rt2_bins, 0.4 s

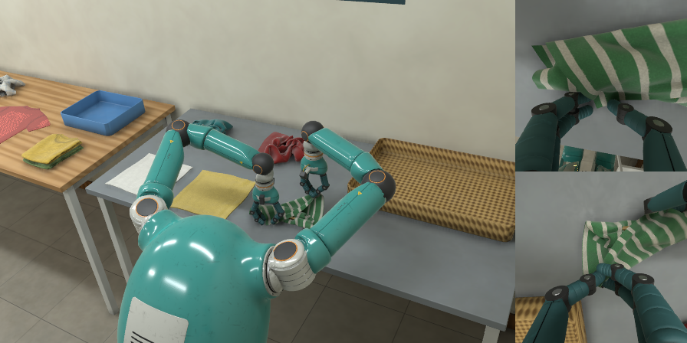R 530 -90 101, 0 1 -100, -1 100 1, 0, tips 0 -3 142, 12 2 143, -12 7 145. L 428 41 14, 0 1 -100, 18 -98 -1, 19, tips 0 17 142, 12 -19 145, -12 -19 144. Base. Camera -714 -715 1153, 68 47 -56, 50 -86 -10

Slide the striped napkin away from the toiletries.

0 128 128 128 128 128 128 255 128 128 128 128 128 128 128 128 128 128 128 127 128 128 128 231 128 120 127 128 135 127 128 136 127 128 128 128
